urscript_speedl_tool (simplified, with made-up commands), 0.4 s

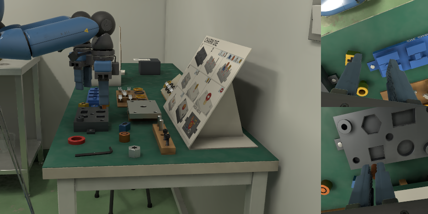R -164 277 1101, 1 100 0, -12 0 99, 10. L -272 283 1337, 1 100 1, 40 -1 92, 41. Base. Camera 361, 1 26 97, 100 -2 0

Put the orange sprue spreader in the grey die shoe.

right: speedl(in_tool([0.085, 0.072, 0.046, 0.00, 0.00, 0.00]), a=5)
right: rq_move(255)
left: speedl(in_tool([0.001, 0.000, 0.000, 0.00, 0.00, 0.00]), a=5)
left: rq_move(145)
set_base([0.000, 0.000, 0.000])
